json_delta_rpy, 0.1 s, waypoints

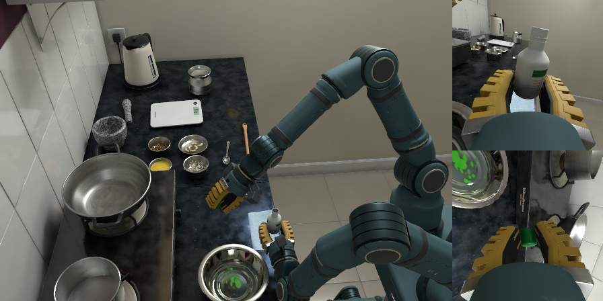R 644 -112 230, 66 23 -71, 68 22 70, 22. L 491 -94 135, 9 -100 0, -100 -9 0, 35. Camera 660 602 1073, -4 -74 -67, -100 7 -2

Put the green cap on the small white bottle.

{"right": {"position": {"x": -19.8, "y": 1.2, "z": 15.1}, "rotation": {"roll": -10.9, "pitch": -0.4, "yaw": 7.8}, "grip": 0.18}, "left": {"position": {"x": 0.2, "y": 0.9, "z": 0.6}, "grip": 0.03}}
